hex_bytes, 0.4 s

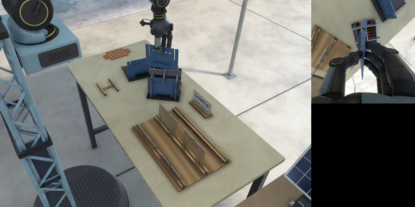R 30 778 1273, 6 100 7, 37 -9 93, 0, tips 0 -11 174, 30 9 177, 0 9 177, -30 9 177. Camera 1940, 0 67 74, 100 0 0

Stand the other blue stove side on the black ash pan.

BF6B3884D7D082D50BFFE800800800800800800800800800800800800
